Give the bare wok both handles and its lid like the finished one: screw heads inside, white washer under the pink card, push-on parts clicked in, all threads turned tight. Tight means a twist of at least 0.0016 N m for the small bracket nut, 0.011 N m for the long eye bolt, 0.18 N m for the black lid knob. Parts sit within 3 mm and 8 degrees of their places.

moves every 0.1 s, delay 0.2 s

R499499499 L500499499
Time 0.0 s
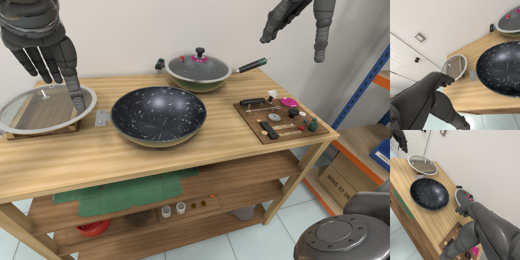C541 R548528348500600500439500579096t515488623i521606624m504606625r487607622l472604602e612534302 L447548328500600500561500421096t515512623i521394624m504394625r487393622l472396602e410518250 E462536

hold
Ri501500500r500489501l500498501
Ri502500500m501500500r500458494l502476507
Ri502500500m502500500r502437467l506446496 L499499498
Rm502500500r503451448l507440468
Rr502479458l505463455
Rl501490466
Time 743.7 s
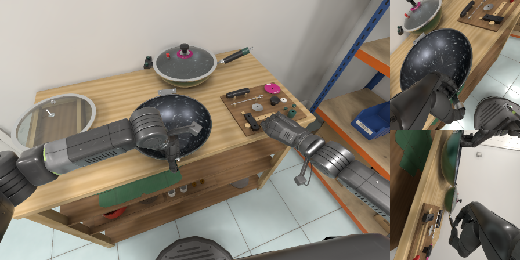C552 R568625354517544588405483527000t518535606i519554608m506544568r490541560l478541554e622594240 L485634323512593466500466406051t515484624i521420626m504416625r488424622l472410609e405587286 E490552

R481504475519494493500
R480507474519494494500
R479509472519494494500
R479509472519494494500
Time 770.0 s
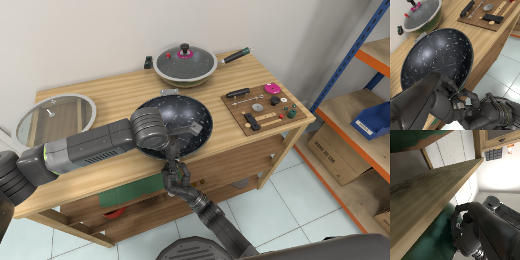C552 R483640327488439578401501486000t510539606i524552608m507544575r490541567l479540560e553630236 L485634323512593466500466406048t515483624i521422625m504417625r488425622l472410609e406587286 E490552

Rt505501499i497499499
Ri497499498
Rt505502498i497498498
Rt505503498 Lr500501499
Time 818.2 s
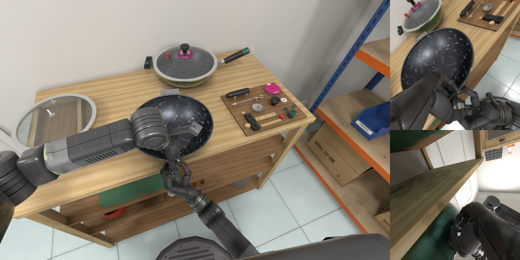C552 R483640328488439578401501486001t519535605i518557607m506545575r491541567l479540561e553630236 L485634323512593466500466406048t515483624i521422625m504417625r488425622l472410609e406587286 E490552

Rt491501501i508497500
Rt493502500i506496500 Lm500503499
Rt497503500i502496499
Rt501505499i498495499
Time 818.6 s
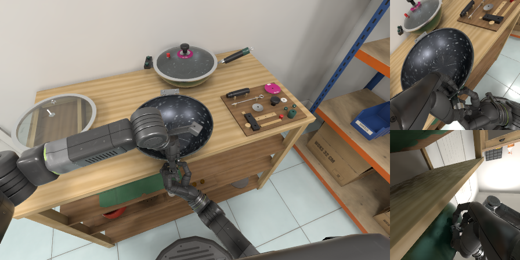C552 R483640328488439578401501486002t511534606i526557608m506545575r491541567l479540561e553630236 L485634323512593466500466406048t515483624i521422625m504417625r488425622l472410609e406587286 E490552

Rt504505499i496495499
hold
Rt504503499 Li500504500
Rt504503499
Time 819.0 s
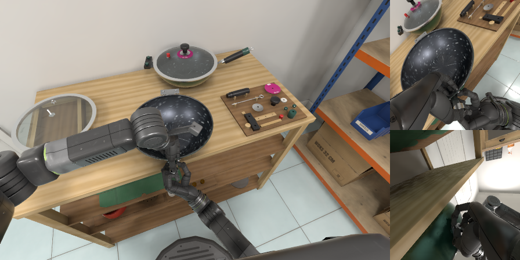C552 R483640328488439578401501486000t510538606i524553607m506545575r491541567l479540561e553630236 L485634323512593466500466406049t515483624i521422625m504417625r488425622l472410609e406587286 E490552

Ri498498498
Rt504502498i497498498 Lt501492500
Rt505502498i497498498
Ri497498498
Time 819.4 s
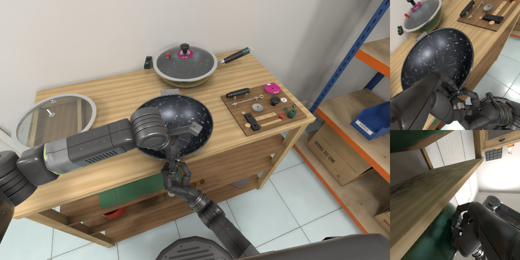C552 R483640328488439578401501486000t513537606i523554608m506545575r491541567l479540561e553630236 L485634323512593466500466406049t515483624i521422625m504417625r488425622l472410609e406587286 E490552

Rt504503499 Lt500492499
Lm500504500
Rt501499500i499500500
Rt501498499i499503500 Lr500502499
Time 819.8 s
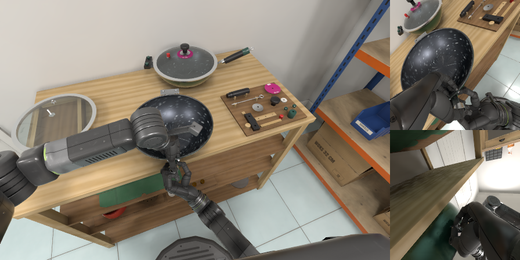C552 R483640328488439578401501486000t518536606i519555608m506545575r491541567l479540561e553630236 L485634323512593466500466406048t515483624i521422625m504416625r488425622l472410609e406587286 E490552

Rt501497499i500505500
Rt499498500i501504500
Rt495499500i505502500 Lr500501500
Rt491501500i507498500
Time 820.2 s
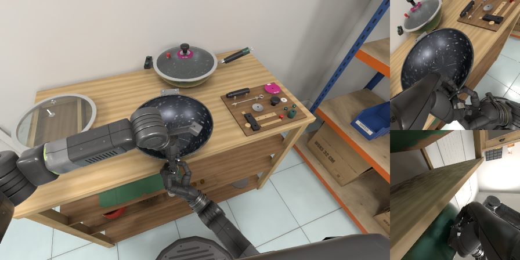C552 R483640328488439578401501486003t519534605i519558607m506545575r491541567l479540561e553630236 L485634323512593466500466406048t515483624i521422625m504417625r488425621l472410609e406587286 E490552

Rt491502500i507497500
Rt495502500i503496500
Rt500504500i500495499
Rt504505500i497494499
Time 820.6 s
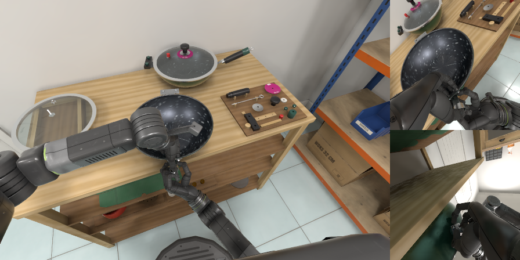C552 R483640328488439578401501486000t509535606i527556608m506545575r491541567l479540561e553630236 L485634323512593466500466406048t515483624i521422625m504417625r488425621l472410609e406587286 E490552

Rt504505499i496495499
hold
Ri498498499
hold
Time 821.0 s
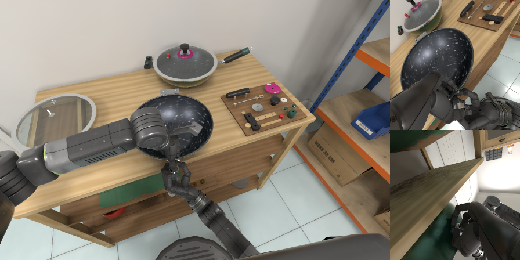C552 R483640328488439578401501486000t511537606i524552608m506545575r491541567l479540561e553630236 L485634323512593466500466406048t515483624i521422625m504417625r488425621l472410609e406587286 E490552

Rt503503498
hold
hold
hold
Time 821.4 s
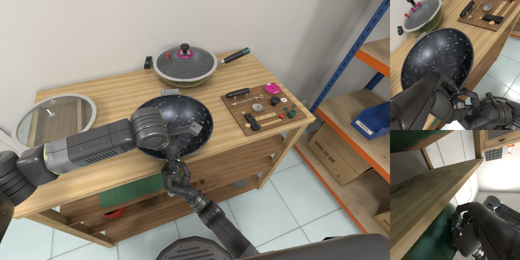C552 R483640328488439578401501486000t512537606i524553608m506545575r491541567l479540561e553630236 L485634323512593466500466406048t515483624i521422625m504417625r488425621l472410609e406587286 E490552

hold
hold
Rt500502499i499499499
Rt498499499i501502499
Rt497498499i502504499
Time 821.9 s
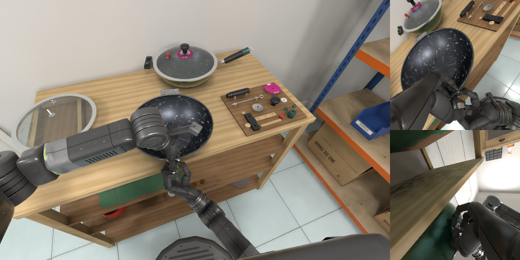C552 R483640328488439578401501486000t513537606i524553608m506545575r491541567l479540561e553630236 L485634323512593466500466406048t515483624i521422625m504417625r488425621l472410609e406587286 E490552

Rt499497500i502504500
Rt502498500i499504500
Rt505498500i496503500
Rt506498500i494502500
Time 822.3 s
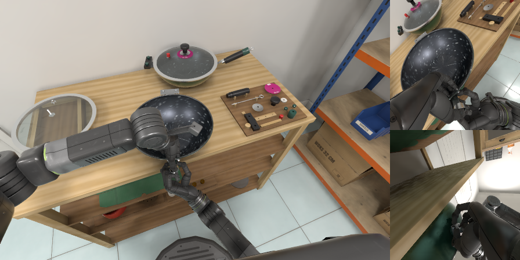C552 R483640328488439578401501486000t511535605i525557607m506545575r491541567l479540561e553630236 L485634323512593466500466406048t515483624i521422625m504417625r488425621l472410609e406587286 E490552

Rt499500500i501500500
Rt499500501i500501501m500499499r500500499
Rt502499501i498502501l500499499
hold
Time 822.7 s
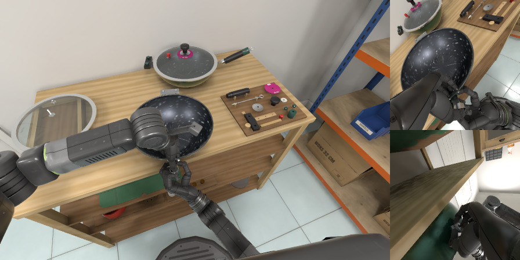C552 R483640328488439578401501486004t516533606i521559607m506545575r491541567l479540561e553630236 L485634323512593466500466406048t515483624i521422625m504417625r488425621l472410609e406587286 E490552

hold
Ri498501500r499499500
hold
hold
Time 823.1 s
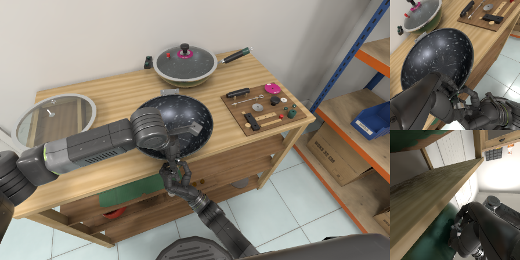C552 R483640328488439578401501486005t518533607i519561608m506544574r490541566l479539560e553630236 L485634323512593466500466406048t515483624i521422625m504417625r488425621l472410609e406587286 E490552

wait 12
Lm499504499
hold
Lm500504499
Lt499492499
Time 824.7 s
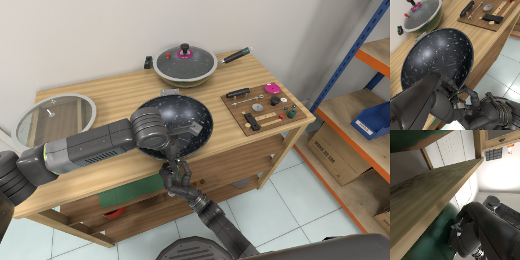C552 R483640328488439578401501486005t518533607i518562608m506544574r490540566l479539560e553630236 L485634323512593466500466406048t515483624i521422625m504417625r488425621l472410609e406587286 E490552

hold
hold
hold
hold
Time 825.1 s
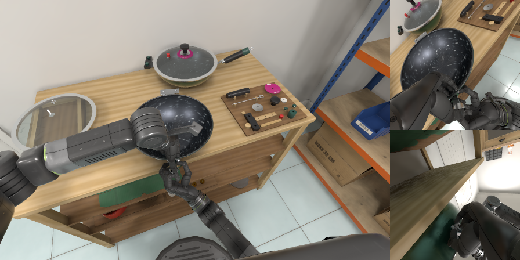C552 R483640328488439578401501486005t518533607i518562608m506544574r490540566l479539560e553630236 L485634323512593466500466406048t515483624i521422625m504417625r488425621l472410609e406587286 E490552

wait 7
Lt500492499
hold
hold
hold
hold
Rt500502500i501497500
Rt500505500i501495500
Ri501495500
Ri500494500
R500499500t500497500i500495500
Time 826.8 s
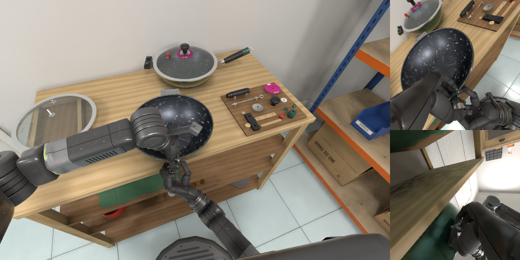C552 R483640328488439578401501486000t518536607i519558608m506544574r490540566l479539560e553630236 L485634323512593466500466406048t515483624i521422625m504417625r488425621l472410609e406587286 E490552

Ri500499499
Rt500500498i500498498m500500499r500501498l500500499
Rm500500497r500500497l500500497
Rt500502499i500498499r500500497
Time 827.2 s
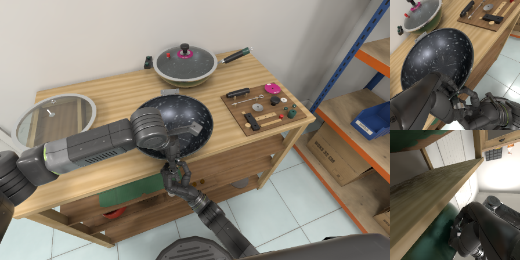C552 R483640328488439578401501486000t518534606i519555608m506544574r490540566l479539559e553630236 L485634323512593466500466406048t515483624i521422625m504417625r488425621l472410609e406587286 E490552

R501499500i500497499m500500497r500500497l501500497
Rt500502500m500500497l501501498
Rr500501498
Rm500500498
hold
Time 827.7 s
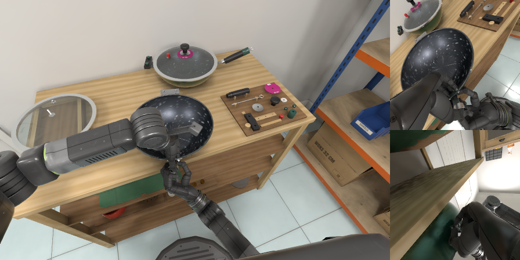C552 R483640328488439578401501486000t518535606i519554608m506544570r490540562l479540556e553630236 L485634323512593466500466406048t515483624i521422625m504417625r488425621l472410609e406587286 E490552

hold
hold
hold
hold
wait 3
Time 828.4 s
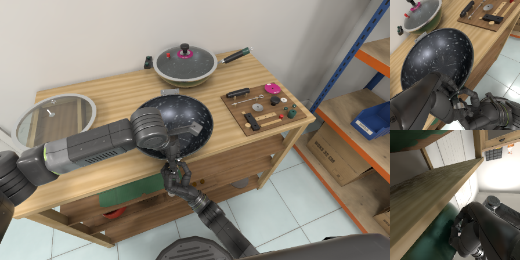C552 R483640328488439578401501486000t518536606i519554608m506544568r490541561l479540555e553630236 L485634323512593466500466406048t515483624i521422625m504417625r488425621l472410609e406587286 E490552

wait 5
Rt500501499i500500499m500500501r500500501l500500501 Li499505499
Rt500498500i500504500m500500502r500500502l500500502
Ri501505500m500500503r500500503
Rt497498500i503503500m500500503r500500503l500500502 Li500505500
Rt494500500i506500500m500500503l501500502
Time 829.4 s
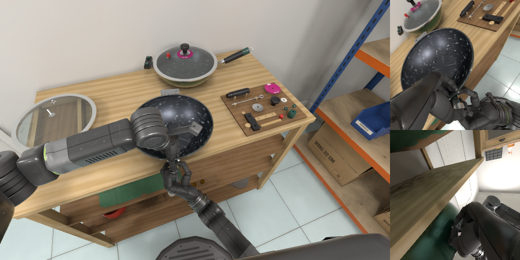C552 R483640328488439578401501486000t518535605i519557608m506544570r490541563l479540557e553630236 L485634323512593466500466406048t515483624i521422625m504417625r488425621l472410609e406587286 E490552

Rt492501500i507497500r500500502
Rt494502500i505496500m500501502l500500502
Rt498502500i501496500r500500501
Rt502504499i498495499r500500501
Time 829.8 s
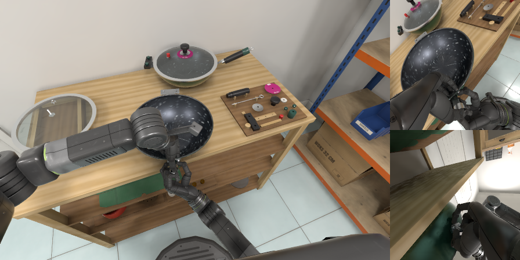C552 R483640328488439578401501486000t511535606i526557608m506544573r490541566l479540559e553630236 L485634323512593466500466406048t515483624i521422625m504417625r488425621l472410609e406587286 E490552

Rt503505499i496495499m500500501r500500501
Rt504504500 Lr500500501
Rr500500501l501500501
Rt503502499i498497498m500500501
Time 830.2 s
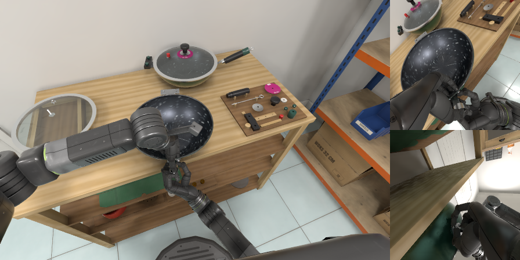C552 R483640328488439579401501486000t511538606i525553608m506544574r490541567l478540560e553630236 L485634323512593466500466406048t515483624i521422625m504417625r488425621l472410609e406587286 E490552

Rt503502499i497497498 Lr500501500
Rt504502499i497497498
Rt504502499i497497498
Rt504502498i498497498 Lt499492499
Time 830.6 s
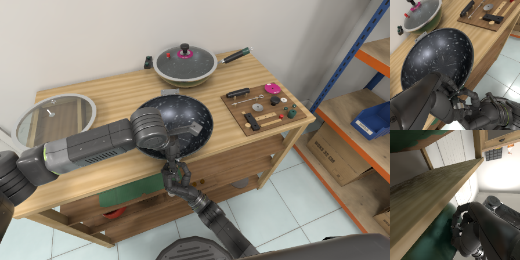C552 R483640327488439579401501486000t514537606i522554609m506544575r490541568l479540561e553630236 L485634323512593466500466406048t515483624i521422625m504417625r488424622l472410609e406587286 E490552

Ri498497498
Rt503503498
Rt501499500i499501500
Rt502498500i500504500
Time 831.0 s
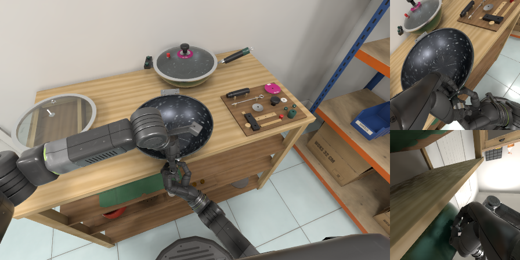C552 R483640327488439578401501486000t517536606i519554609m506544576r490541568l479540561e553630236 L485634323512593466500466406048t515483624i521422625m504417625r488424622l472410609e406587286 E490552

Rt501497500i500505500 Lt500492499
Rt498498500i501503500
Rt494499500i505501500
Rt491501500i507498500
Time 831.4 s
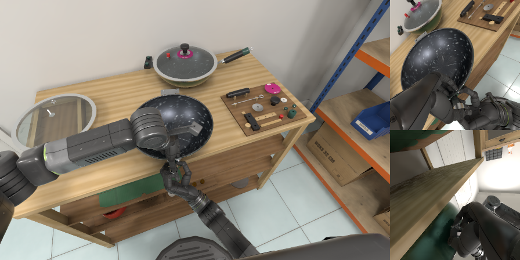C552 R483640328488439578401501486003t519534606i519558608m506544576r490541568l479540561e553630236 L485634323512593466500466406048t515483624i521422625m504417625r488424622l472410609e406587286 E490552

Rt492502500i507497500
Rt496502500i503496499
Rt501504500i499495499
Rt503505499i496494499
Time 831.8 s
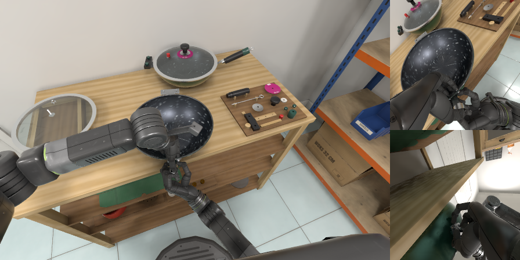C552 R483640328488439578401501486000t509535606i527556608m506544576r490541568l479540561e553630236 L485634323512593466500466406048t515483624i521422625m504417625r488424622l472410609e406587286 E490552

Rt504504499
hold
Rt503502499
Rt503502499i497497498
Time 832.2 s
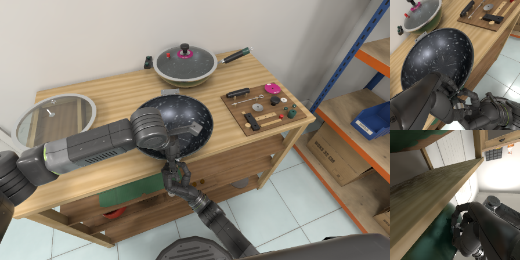C552 R483640328488439579401501486000t512538606i524553609m506544576r490541568l479540561e553630236 L485634323512593466500466406048t515483624i521422625m504417625r488424622l472410609e406587286 E490552

Rt504502499i497498498
Rt504502498i497498498
Rt504503498i498497498
Rt504503498i498497498 Lr500501499
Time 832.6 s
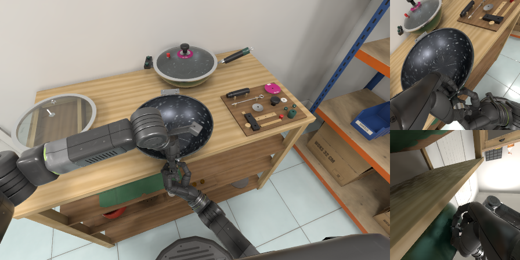C552 R483640328488439578401501486000t515537606i521554609m506544576r490541568l479540561e553630236 L485634323512593466500466406049t515483624i521422625m504417625r488424622l472410609e406587286 E490552

hold
Rt502499500i499500500
Rt501498500i499502500
Rt501497500i499505500 Lm500504500
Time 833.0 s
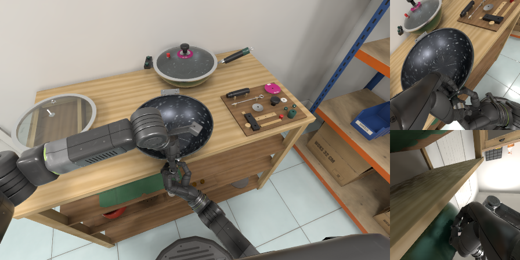C552 R483640328488439578401501486000t518536606i519555609m506544576r490541568l479540561e553630236 L485634323512593466500466406048t515483624i521422625m504417625r488425621l472410609e406587286 E490552

Rt499498500i500504500
Rt496499500i503502500
Rt493500500i507499500
Rt492501500i508497500
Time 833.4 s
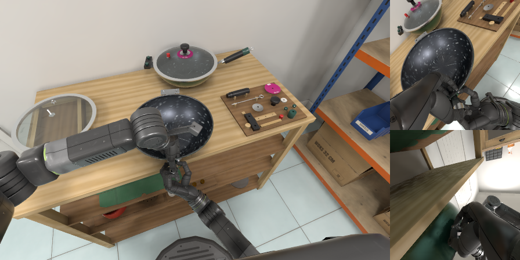C552 R483640328488439578401501486003t518534606i519559608m506544576r490541568l479540561e553630236 L485634323512593466500466406048t515483624i521422625m504417625r488425621l472410609e406587286 E490552

Rt494502500i505496500
Rt498503500i500495499
Rt502505499i497495499
Rt504506499i496495499
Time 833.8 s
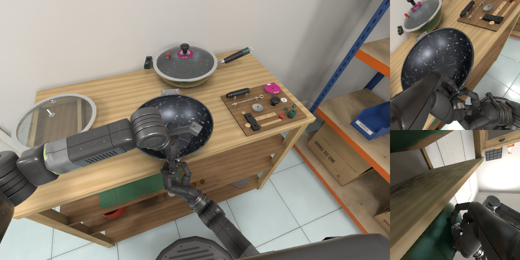C552 R483640328488439578401501486000t509535606i527555608m506544576r490541568l479540561e553630236 L485634323512593466500466406048t515483624i521422625m504417625r488425621l472410609e406587286 E490552

Rt504503499
hold
Rt503502499i498497498
Rt503502499
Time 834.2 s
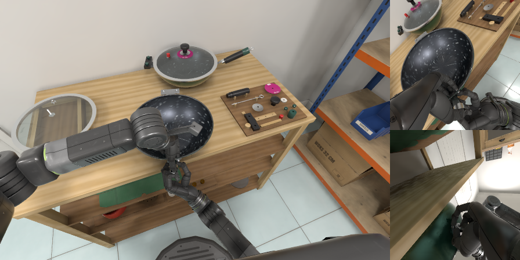C552 R483640328488439578401501486000t512537606i524553609m506544576r490541568l479540561e553630236 L485634323512593466500466406048t515483624i521422625m504417625r488425621l472410609e406587286 E490552

Rt504502498i497498498
Rt504503498i497498498
Rt504503498i497498498
Li501505499
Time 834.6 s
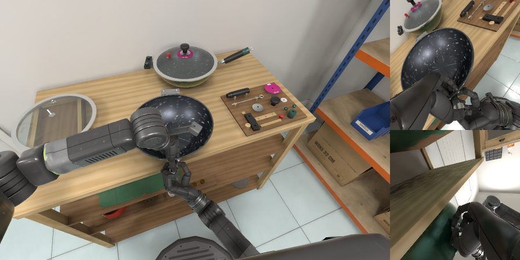C552 R483640328488439578401501486000t515537606i522554609m506544576r490541568l479540561e553630236 L485634323512593466500466406048t515483624i521422625m504417625r488425621l472410609e406587286 E490552

Rt503503498
Rt502499500i500501500
Rt502498500i499504500
Rt501497500 Li500505500
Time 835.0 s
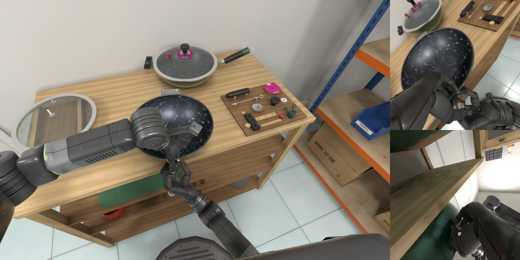C552 R483640328488439578401501486000t518536606i519555608m506544576r490541568l479540561e553630236 L485634323512593466500466406048t515483624i522422625m504417625r488425621l472410609e406587286 E490552

Rt498498500i502503500
Rt494499500i506501500
Rt491501500i508498500
Rt492502500i506497500
